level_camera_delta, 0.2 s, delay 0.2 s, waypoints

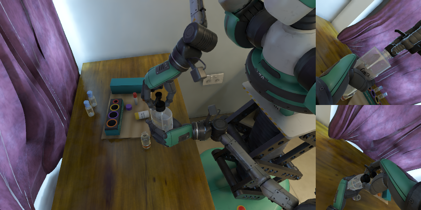R -23 452 446, -1 100 2, -100 -1 -4, 23, tips 15 26 124, 25 64 126, 6 62 125, -10 43 56, -22 41 51. L -55 558 467, -80 -2 60, 60 0 80, 13, tips 16 -21 123, 19 -56 127, 4 -42 124, -12 -46 121, -27 -57 109. Base. Camera 1508, -4 72 70, 100 6 0

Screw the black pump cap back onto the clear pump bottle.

R500499500500499500485t495528490i497482493m500490495r500500500l500500500 L500501501500502500487t503470492i500525490m501502498r500501500l500502499 B500500500
